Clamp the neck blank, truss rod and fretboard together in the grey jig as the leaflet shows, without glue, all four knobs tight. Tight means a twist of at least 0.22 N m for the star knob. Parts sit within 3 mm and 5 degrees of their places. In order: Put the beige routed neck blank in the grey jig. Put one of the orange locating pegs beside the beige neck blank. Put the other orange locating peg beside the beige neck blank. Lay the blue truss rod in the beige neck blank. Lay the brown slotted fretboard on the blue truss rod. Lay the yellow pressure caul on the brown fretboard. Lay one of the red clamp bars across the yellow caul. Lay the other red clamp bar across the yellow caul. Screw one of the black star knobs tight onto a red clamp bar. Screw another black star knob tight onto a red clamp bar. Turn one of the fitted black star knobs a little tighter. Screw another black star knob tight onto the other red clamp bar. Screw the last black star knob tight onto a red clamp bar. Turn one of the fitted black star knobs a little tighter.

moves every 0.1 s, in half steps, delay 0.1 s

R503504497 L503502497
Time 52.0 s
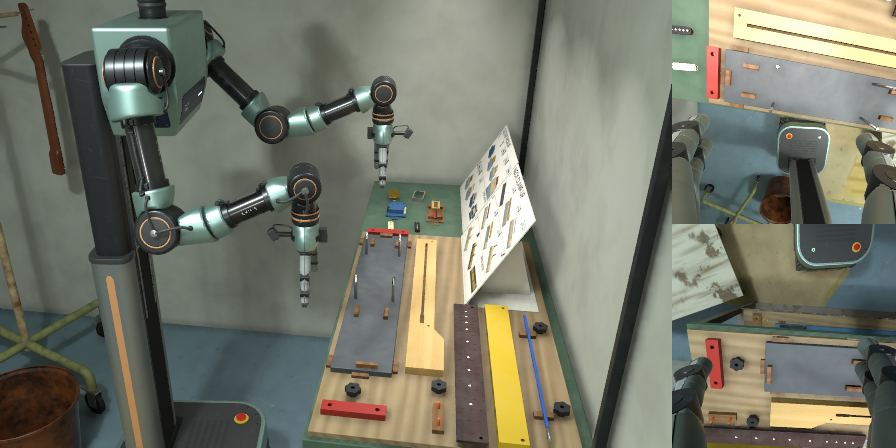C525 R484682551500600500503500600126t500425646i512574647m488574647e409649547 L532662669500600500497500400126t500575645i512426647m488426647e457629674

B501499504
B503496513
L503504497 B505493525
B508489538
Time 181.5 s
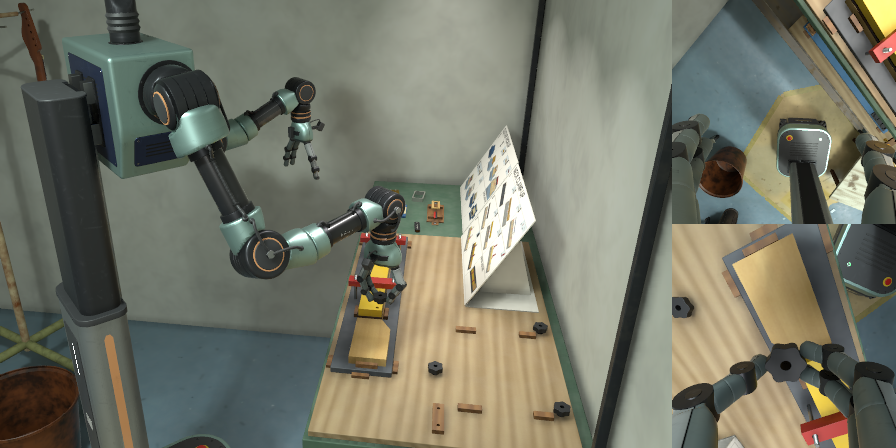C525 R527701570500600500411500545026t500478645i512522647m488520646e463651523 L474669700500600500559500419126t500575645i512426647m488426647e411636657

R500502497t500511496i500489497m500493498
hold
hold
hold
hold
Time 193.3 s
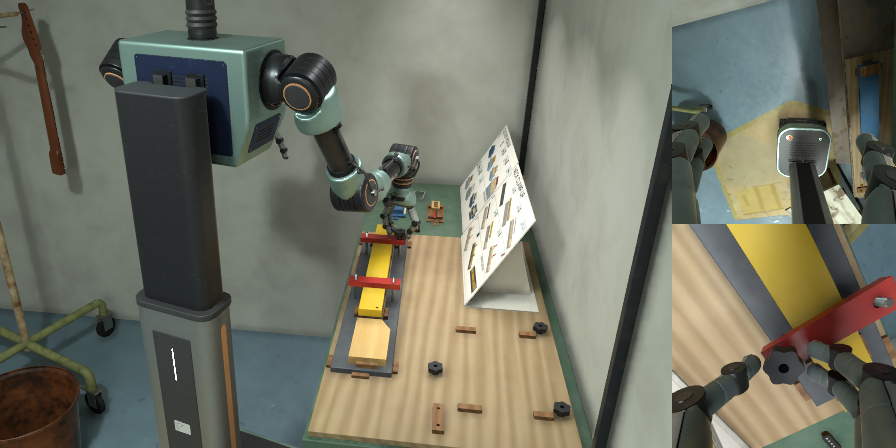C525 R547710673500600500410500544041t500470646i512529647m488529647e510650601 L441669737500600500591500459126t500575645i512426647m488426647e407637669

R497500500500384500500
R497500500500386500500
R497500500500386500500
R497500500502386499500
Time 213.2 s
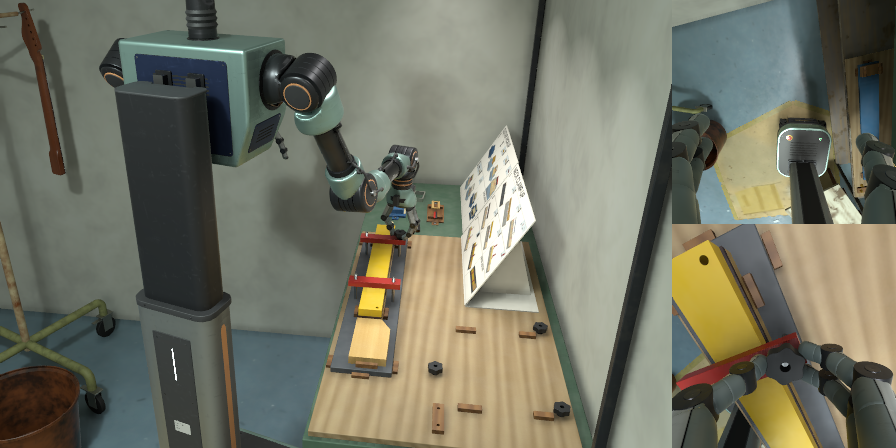C525 R547711673500600500582500443025t500478645i512521646m488520647e510650601 L441669737500600500591500459126t500575645i512426647m488426647e407637669

R497498503502618499500
R498500501502618499500
R497500500500616500500
R497498500500596500500
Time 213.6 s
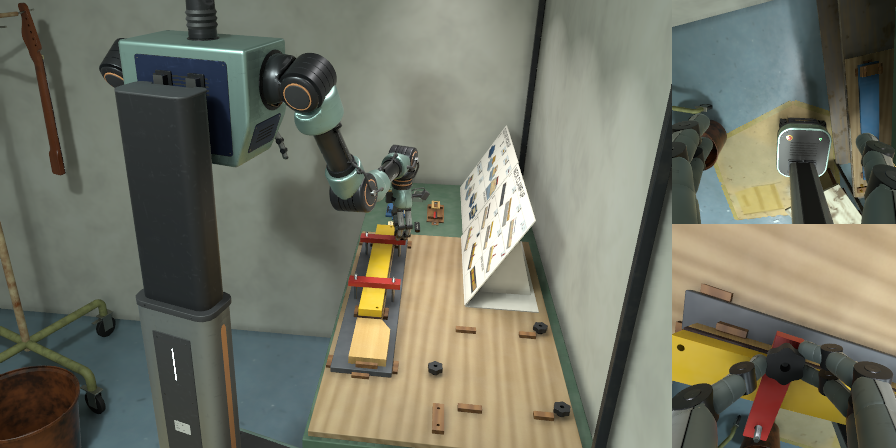C525 R547711673500600500501500400025t500478645i512521646m488520647e510650602 L441669737500600500591500459126t500575645i512426647m488426647e407637669

R497500500500552500500
hold
hold
R497494500t500517494i500487496m500486496
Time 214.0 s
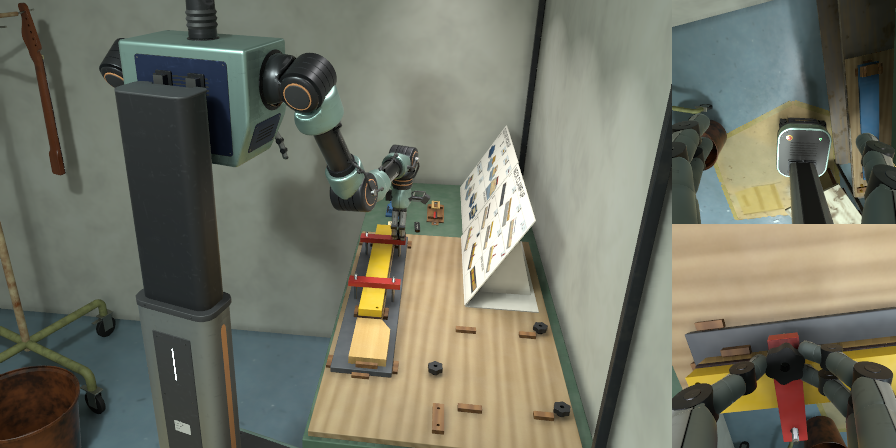C525 R547711673500600500478500402025t500478645i512521646m488520647e510650602 L441669737500600500591500459126t500575645i512426647m488426647e407637669

R497490500t500507498i500495499m500495499
R497480500t500499500i500501500m500501500
R497470500t500498500i500502500m500502500
R496460498t500497499i500502499m500503499
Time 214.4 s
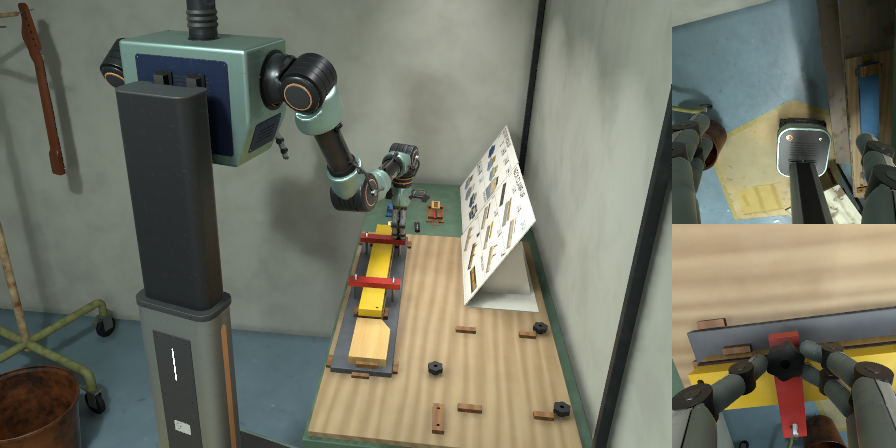C525 R547709673500600500478500402029t500477645i512523647m488522647e510650602 L442669737500600500591500459126t500575645i512426647m488426647e407637669

R497464497t500496499i500503499m500503499
R499480498t500494500i500506500m500507500
R499492498m500506500
Rt500497501
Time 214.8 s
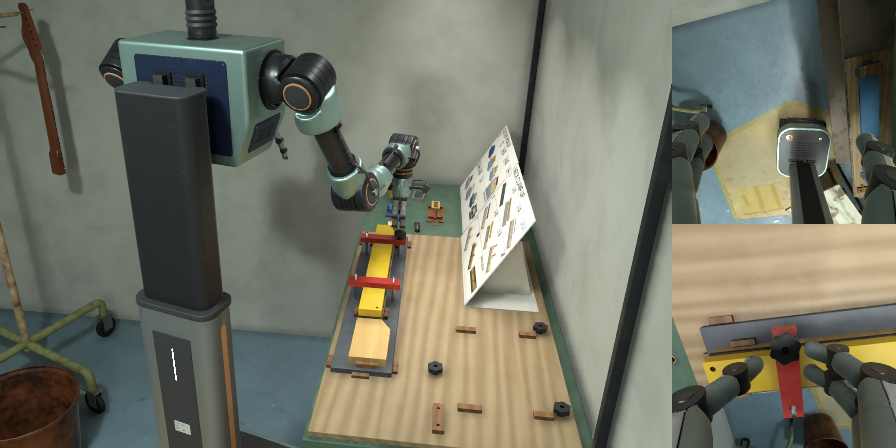C525 R547702673500600500478500402039t500471645i512528647m488528647e511650601 L441669737500600500591500459126t500575645i512426647m488426647e407637669

hold
R498500494500498500500 L496500498
R505498478500484500500
R514494457499466498500
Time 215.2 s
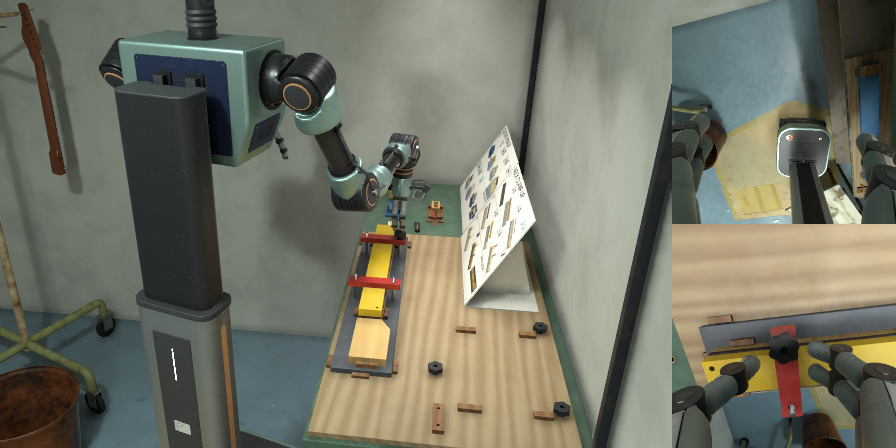C525 R547702671500600500483500402042t500470646i512529647m488529647e511650600 L441669737500600500591500459126t500575645i512426647m488426647e407637669

R523490430499446498500
R528488408500430497500
R529494399499422498500
R530498394499416498500
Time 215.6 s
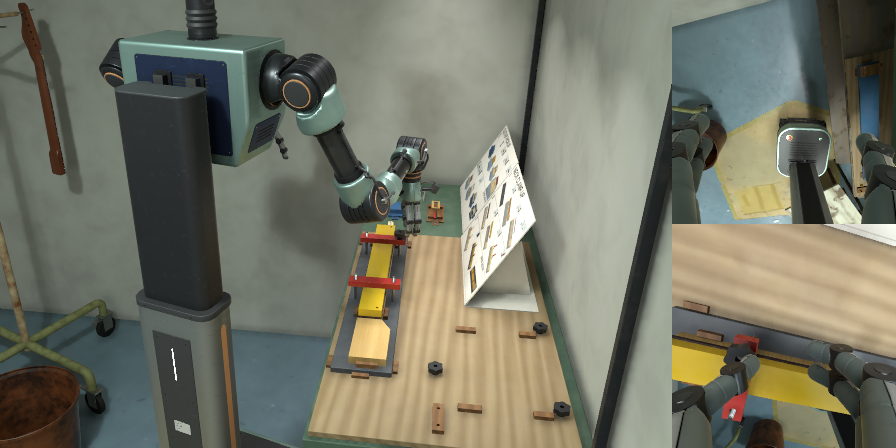C525 R553700657502600500522500402042t500470646i512529647m488529647e516651588 L441669737500600500591500459126t500575645i512426647m488426647e407637669

R528502395497418500500
R528506395497418500500
R527512396497418500500
R525516397499418498500
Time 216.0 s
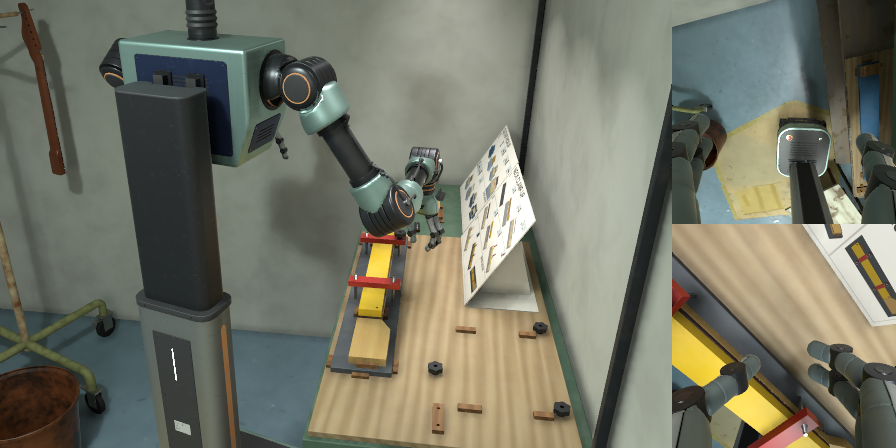C525 R559701635503600499573498432042t500470646i512529647m488529647e527646563 L441669737500600500591500459126t500575645i512426647m488426647e407637669

R527522396497418500500
R528526398497418500500
R530530401497418500500
R533532401496416498500
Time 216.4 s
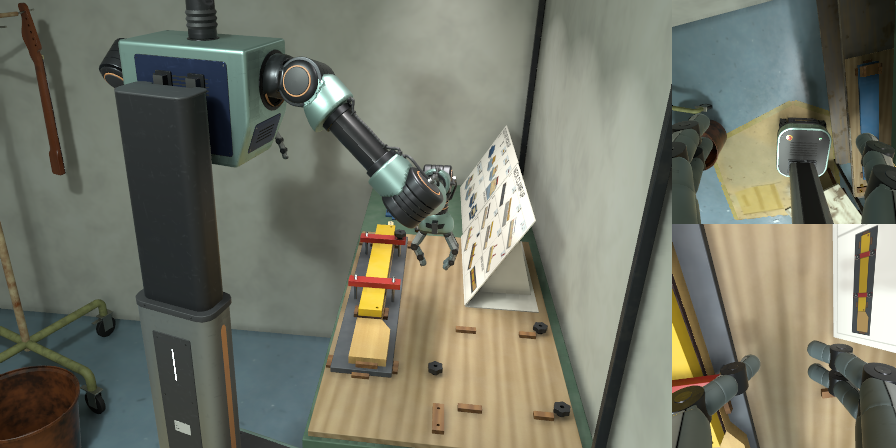C525 R567707611504600499600496494042t500470646i512529647m488529647e540624539 L441669737500600500591500459126t500575645i512426647m488426647e407637669

R538534407496420498500
R545534410496420498500
R554532418496420498500
R563526426496420498500
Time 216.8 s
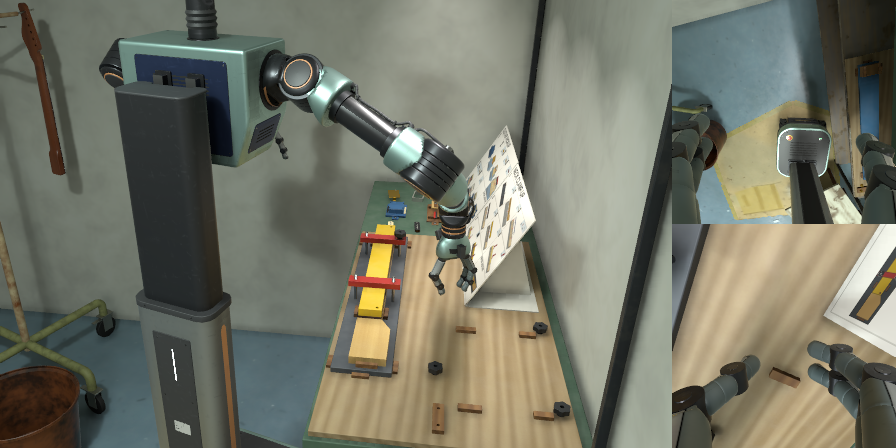C525 R575713594505600499590496544042t500470646i512529647m488529647e545611534 L441669737500600500591500459126t500575645i512426647m488426647e407637669

R572516439494424499500
R579506452494426499500
R582492465496426498500
R584480473496426498500
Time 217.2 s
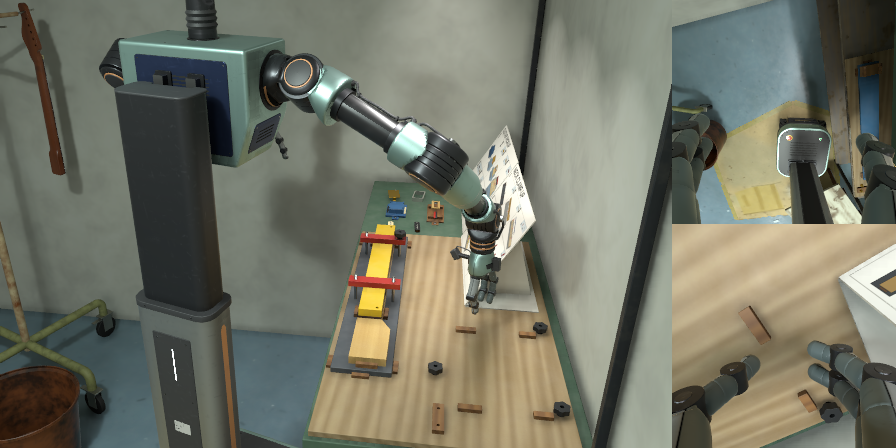C525 R594715582506600499548498588042t500470646i512529647m488529647e547608535 L441669737500600500591500459126t500575645i512426647m488426647e407637669

R589468480493422498500
R587460486493422498500
R588452491493420498500
R583448492493422498500
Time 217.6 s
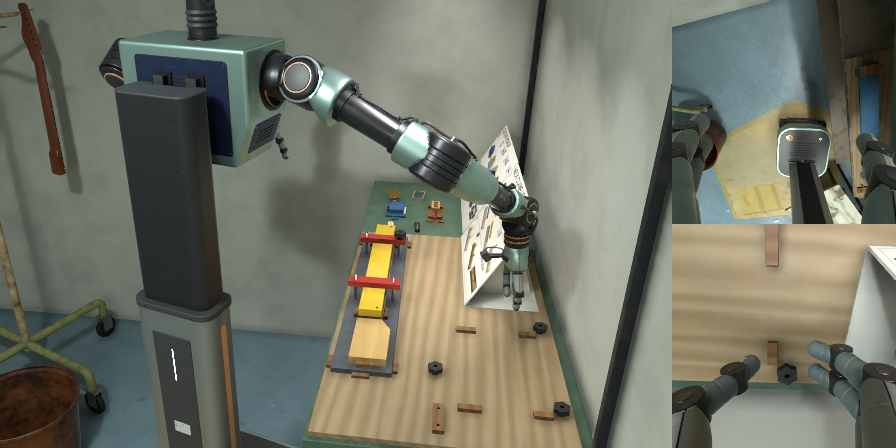C525 R613707579507600499493502600042t500470646i512529647m488529647e550610541 L441669737500600500591500459126t500575645i512426647m488426647e407637669

R573448492493428498500
R556456493494442499500
R533470496496460498500
R513486497499480498500
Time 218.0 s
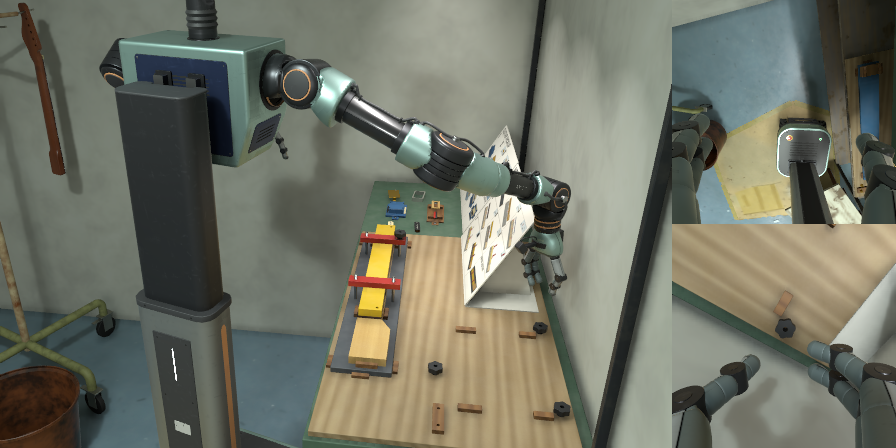C525 R626699578508600499455504589042t500470646i512529647m488529647e552611547 L441669737500600500591500459126t500575645i512426647m488426647e407637669

R500494497499494498500
hold
hold
R496500498
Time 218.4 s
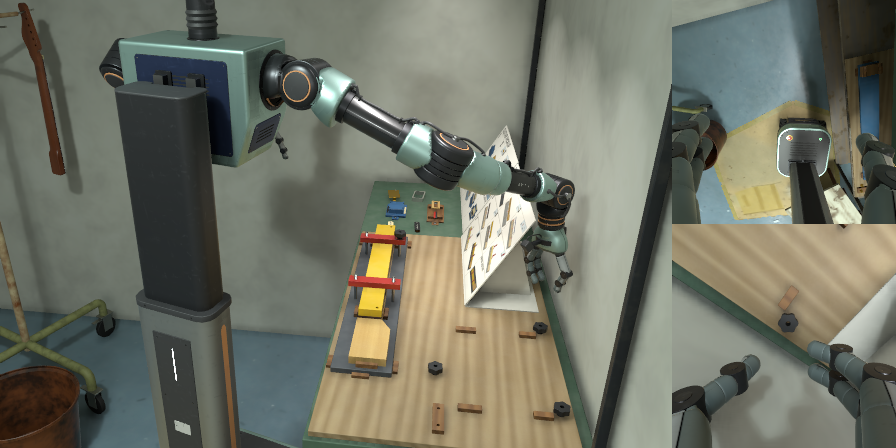C525 R627698578508600499450505587042t500470646i512529647m488529647e553611549 L441669737500600500591500459126t500575645i512426647m488426647e407637669

hold
R496506498e501510507 L496508498e505502503
R496518498e501524507 L496522498e505516503
R496536498e501540507 L496538498e505530503
R496548498e499552511 L497550500e503538503
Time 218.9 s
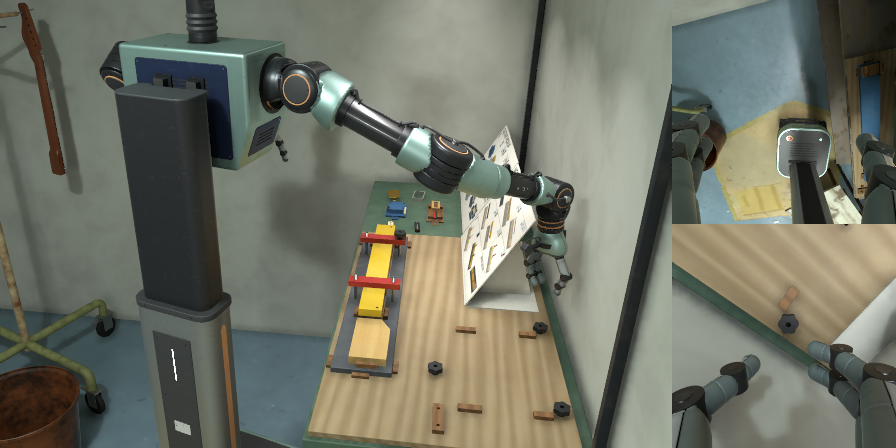C525 R627702578508600499450505587042t500470646i512529647m488529647e553616549 L441673737500600500591500459126t500575645i512426647m488426647e407641669

R496550498e499554511 L497552500e504540502
R496546498e499550508 L497548500e504538502
R494544499e501548507 L496546498e504538502
R496540498e501544504 L497542497e505536503
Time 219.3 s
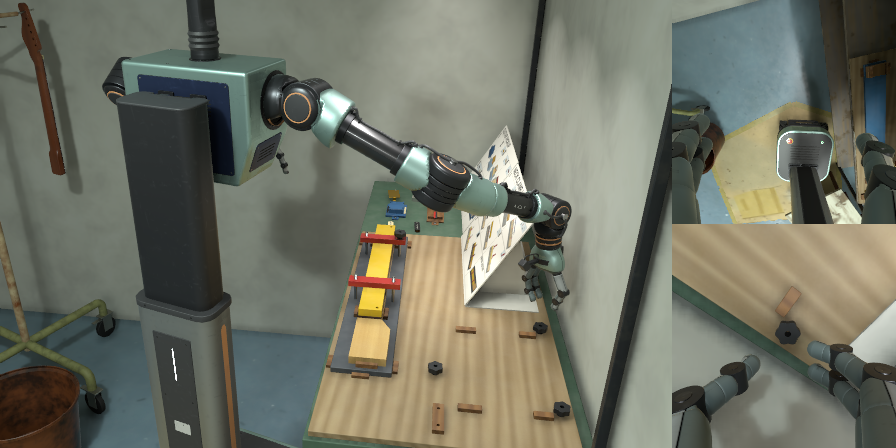C525 R627711578508600499450505587042t500470646i512529647m488529647e552624550 L441683737500600500591500459126t500575645i512426647m488426647e407648669

R496540498e501546504 L499542498e505538503
R496536498e503542503 L499538498e505536506
R494528499e503534497 L497530500e505534506
R496512498 L497514500
